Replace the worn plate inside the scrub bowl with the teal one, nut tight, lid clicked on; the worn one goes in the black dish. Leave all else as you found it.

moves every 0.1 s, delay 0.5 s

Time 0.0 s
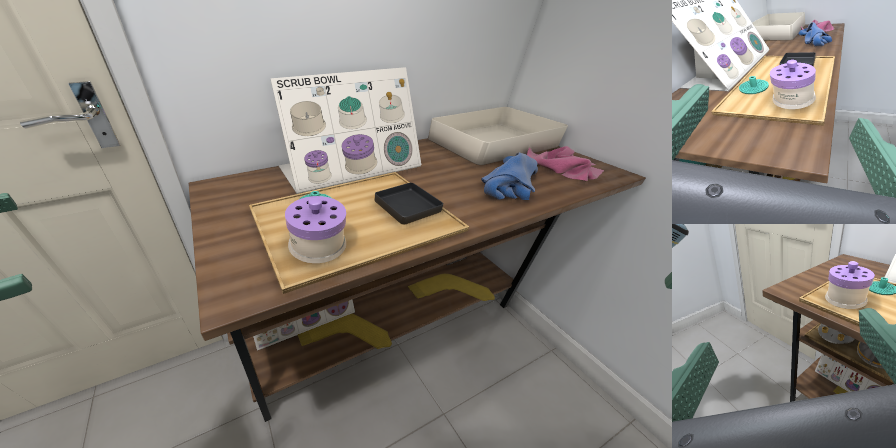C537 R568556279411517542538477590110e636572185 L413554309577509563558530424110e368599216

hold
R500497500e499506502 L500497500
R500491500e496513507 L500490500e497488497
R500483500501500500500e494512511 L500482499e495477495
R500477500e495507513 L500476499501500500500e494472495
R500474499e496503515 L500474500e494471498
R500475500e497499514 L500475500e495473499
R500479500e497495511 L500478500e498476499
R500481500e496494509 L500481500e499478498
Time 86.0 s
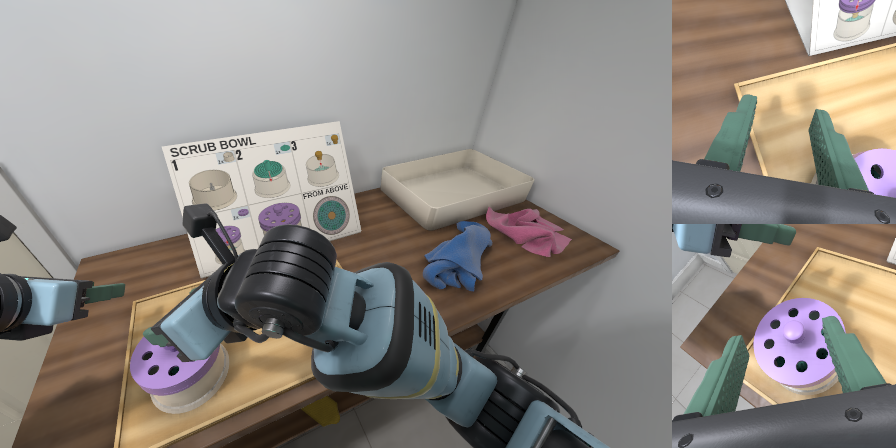C537 R448582306425560529541508591058e546600283 L406595326507569572600500491042e354559227

hold
hold
hold
hold
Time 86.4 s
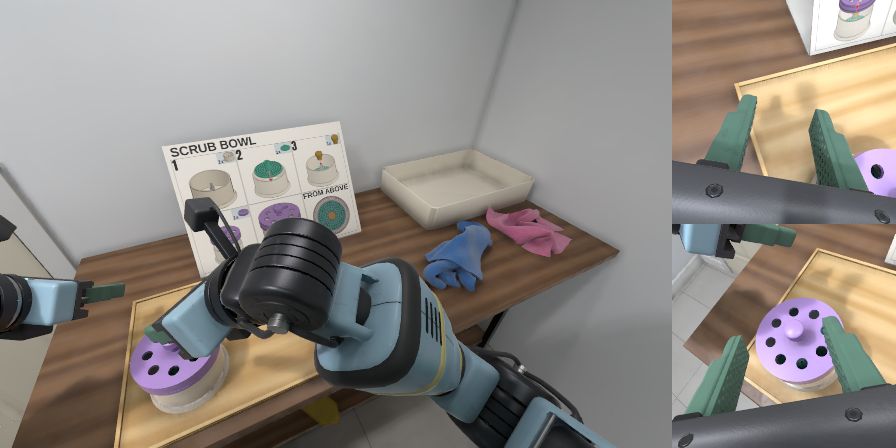C537 R449581306425560529541508591058e547599284 L406595326507569572600500491042e354559227

hold
hold
hold
hold
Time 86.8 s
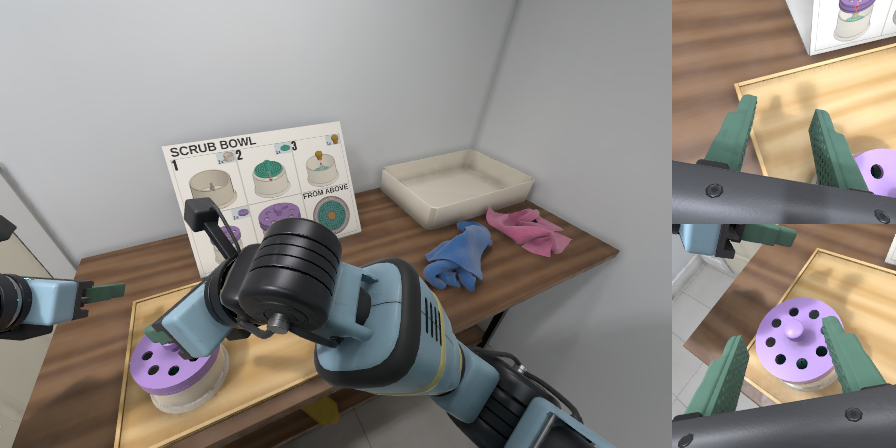C537 R449581306425560529541508591058e547600284 L406595326507569572600500491042e354559227

done
